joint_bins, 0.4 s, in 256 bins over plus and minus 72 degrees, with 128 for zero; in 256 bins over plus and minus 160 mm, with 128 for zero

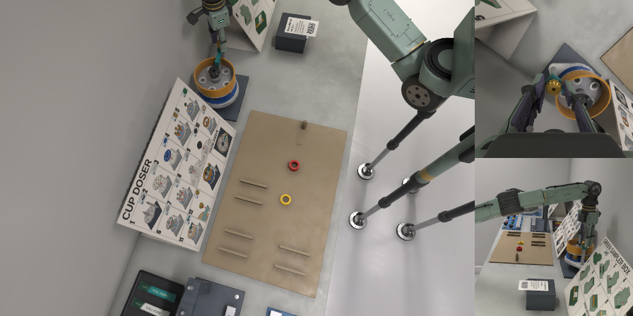R joints 34 115 -96 58 114 -98 164, 853 -35 189, 0 0 -100, -65 76 0, 35. Torso joints 604. Base. Camera 533 627 961, 17 -35 -92, -95 -30 -7

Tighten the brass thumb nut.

128 124 135 127 121 124 52 73 127 128 128 128
